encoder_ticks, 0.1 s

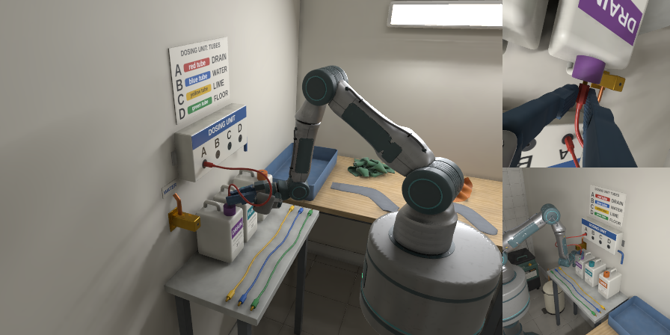R joints 15 52 122 -42 -74 5, 660 -7 1050, 88 43 -21, -43 90 2, 15. Torso joints 328. Base. Camera 82 971 1712, 40 -81 -43, -90 -44 -1
2222,2643,3432,1568,1211,2109,15,328,0,0,2048

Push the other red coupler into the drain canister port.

2221,2661,3422,1570,1211,2106,0,327,0,0,2048
